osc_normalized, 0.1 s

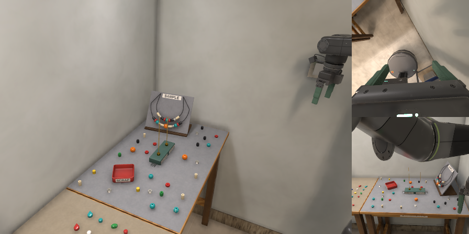R 466 -186 353, 0 0 -100, 0 -100 0, 110. Base. Camera 101 932 748, 67 -58 -47, -63 -78 5

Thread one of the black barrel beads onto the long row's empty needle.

[0.000, 0.000, 0.000, 0.000, 0.000, 0.000, -1.00, 0.114, 0.030, 0.039]
